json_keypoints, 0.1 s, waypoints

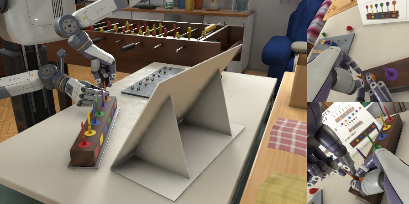R 420 -5 73, 62 74 -28, 77 -64 0, 0, tips 15 35 125, 17 51 125, 7 45 65, -10 42 58, -22 41 53. L 418 -1 109, 0 0 -100, -61 -79 0, 4, tips 15 -33 125, 15 -61 126, 7 -43 74, -10 -40 66, -22 -39 59. Base. Camera 1149 -628 448, -58 71 -40, 77 63 0
{"right": {"points": [345.6, -93.7, 106.6, 412.0, 1.0, 73.4, 427.3, -11.8, 73.3], "thumb": [15.2, 34.7, 124.6], "index": [16.6, 51.1, 125.4], "middle": [6.6, 44.5, 64.8], "ring": [-9.9, 42.0, 57.6], "little": [-21.6, 40.7, 52.7]}, "left": {"points": [417.6, -0.9, 228.9, 410.5, -10.3, 108.9, 425.2, 8.7, 108.9], "thumb": [15.1, -33.0, 124.5], "index": [15.4, -60.8, 125.5], "middle": [6.6, -43.2, 74.0], "ring": [-10.1, -39.7, 65.9], "little": [-21.5, -39.1, 59.4]}, "base": [0.0, 0.0, 0.000]}

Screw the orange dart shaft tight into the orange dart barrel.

{"right": {"points": [345.5, -93.0, 106.6, 412.5, 1.4, 73.3, 428.1, -11.9, 73.4], "thumb": [15.4, 42.1, 122.5], "index": [17.6, 47.7, 123.6], "middle": [6.6, 44.5, 65.9], "ring": [-10.1, 42.4, 58.2], "little": [-21.3, 40.7, 52.7]}, "left": {"points": [416.3, -0.5, 228.8, 408.8, -10.4, 108.8, 424.3, 9.5, 108.9], "thumb": [14.7, -32.8, 124.4], "index": [15.6, -61.4, 125.1], "middle": [6.5, -43.3, 72.3], "ring": [-10.1, -39.7, 66.0], "little": [-20.9, -39.2, 58.7]}, "base": [0.0, -0.2, 0.000]}
